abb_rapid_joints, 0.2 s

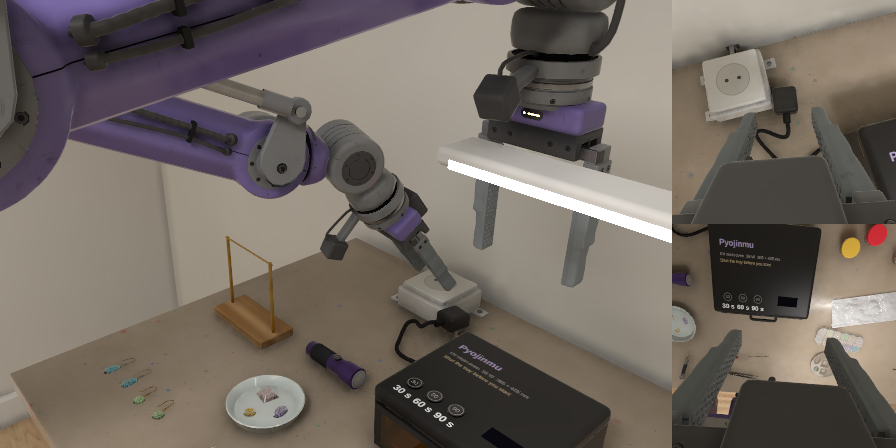R joints 7 22 70 1 80 -7, 521 -240 294, 0 0 -100, 0 -100 0, 80. L joints -16 32 103 -9 45 10, 669 -14 125, 59 -10 -81, -17 -99 0, 52. Torso joints 239. Camera 69 -504 550, 59 69 -42, 75 -66 0
T_ROB_R: MoveAbsJ [6.9,22.1,69.9,1.2,80.3,-6.9], vmax, fine, tool0;
T_ROB_R: g_MoveTo 80.0;
T_ROB_L: MoveAbsJ [-16.5,32.5,103.4,-8.9,44.7,10.0], vmax, fine, tool0;
T_ROB_L: g_MoveTo 52.0;
Set_torso [238.7];

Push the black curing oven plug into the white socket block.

T_ROB_L: MoveAbsJ [-16.3,33.3,104.4,-8.8,44.1,9.5], vmax, fine, tool0;
